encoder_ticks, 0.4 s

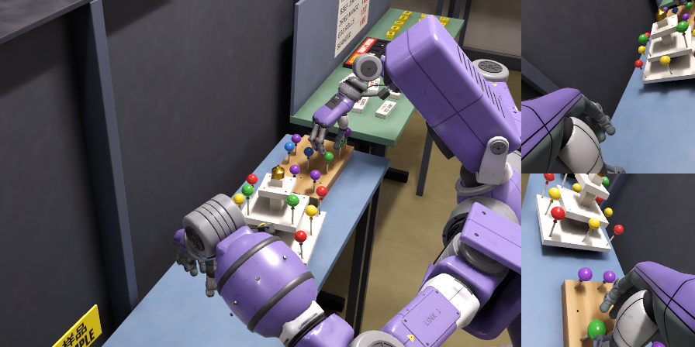R joints 138 76 -99 100 114 -62 -35, 513 -306 111, 0 0 -100, 58 81 0, 29, tips 15 25 124, 23 69 125, 6 69 125, -10 41 66. L joints 142 81 -83 98 109 -78 -20, 489 360 216, 0 0 -100, -77 64 0, 42, tips 15 -18 124, 24 -75 126, 6 -75 126, -10 -41 66. Torso joints 302. Camera 50 1063 980, 36 -75 -55, -90 -44 2
3613,2912,924,3183,3346,1343,1646,29,15,25,124,23,69,125,6,69,125,-10,41,66,3661,2969,1101,3165,3293,1155,1823,42,15,-18,124,24,-75,126,6,-75,126,-10,-41,66,302

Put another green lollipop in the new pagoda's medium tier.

3581,2917,918,3188,3339,1375,1631,26,15,27,124,23,66,125,6,66,125,-10,41,66,3661,2969,1101,3165,3293,1155,1823,42,15,-18,124,24,-76,126,6,-75,126,-10,-41,65,302
